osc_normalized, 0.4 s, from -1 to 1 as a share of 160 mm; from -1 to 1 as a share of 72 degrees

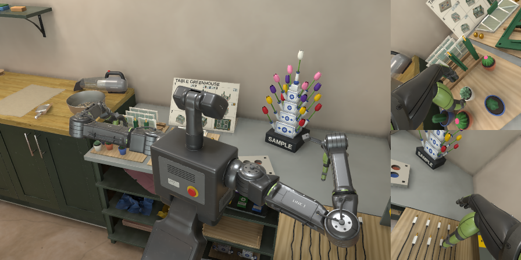R 331 -417 255, 0 0 -100, 100 0 0, 96, tips 15 -12 123, 21 106 124, 4 106 125, -13 107 122, -28 104 102. L 274 668 103, 1 -1 -100, -100 -6 -1, 56, tips 15 -11 125, 24 -82 125, 6 -82 125, -10 -40 67, -21 -39 60. Base. Camera -782 -531 1065, 71 47 -53, 54 -84 -1

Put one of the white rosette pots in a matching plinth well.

[0.001, -0.002, -0.001, 0.000, 0.000, 0.000, -1.00, 0.000, 0.000, 0.000, 0.000, 0.000, 0.000, 0.000, 0.000, 0.000, 0.000, 0.000, 0.000, 0.000, 0.000, 0.000, -0.019, -0.004, -0.148, 0.004, 0.005, 0.000, -0.17, 0.000, 0.000, 0.000, 0.000, 0.000, 0.000, 0.000, 0.000, 0.000, 0.000, 0.000, 0.000, 0.000, 0.000, 0.000, 0.000, 0.000, 0.000]
